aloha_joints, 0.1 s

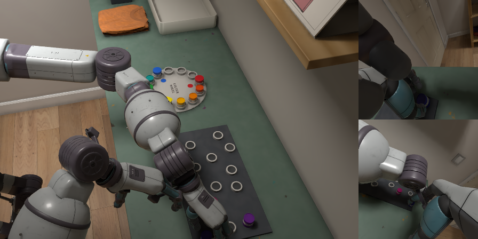R joints 99 60 -34 122 -115 101 -134, 681 -308 227, 0 0 -100, 100 -1 0, 119, tips 21 -14 152, 30 131 153, 6 130 155. L joints 122 0 -84 71 61 -63 40, 841 -321 68, 2 -2 -100, -81 58 -3, 39, tips 21 -28 153, 34 -89 155, 9 -88 155. Torso joints 282. Base. Camera 732 -805 1088, 4 67 -74, 100 -6 0
[2.129, -0.006, -1.468, 1.235, 1.061, -1.099, 0.699, 0.33, 0.021, -0.028, 0.153, 0.034, -0.089, 0.155, 0.009, -0.088, 0.155, 1.728, 1.048, -0.593, 2.136, -2.012, 1.757, -2.340, 1.00, 0.021, -0.014, 0.152, 0.030, 0.131, 0.153, 0.006, 0.130, 0.155, 0.282, 0.000, 0.000, 0.000]

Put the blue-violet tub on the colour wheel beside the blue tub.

[2.120, -0.022, -1.479, 1.211, 1.058, -1.115, 0.698, 0.33, 0.021, -0.029, 0.153, 0.034, -0.088, 0.155, 0.009, -0.088, 0.155, 1.727, 1.048, -0.591, 2.139, -2.009, 1.752, -2.348, 1.00, 0.021, -0.014, 0.152, 0.031, 0.128, 0.154, 0.006, 0.130, 0.155, 0.282, 0.000, 0.000, 0.000]
